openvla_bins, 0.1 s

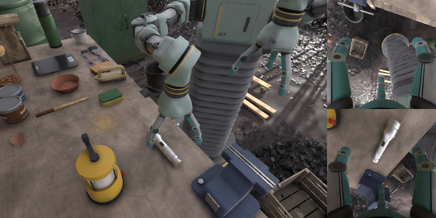R 27 64 570, -3 73 69, 80 -39 45, 142, tips 0 -82 147, 71 41 147, -71 41 147. L 289 -100 557, -3 73 69, -98 -14 11, 142, tips 0 82 147, 71 -41 147, -71 -41 147. Camera 1450, 3 -73 -69

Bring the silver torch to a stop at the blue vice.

done
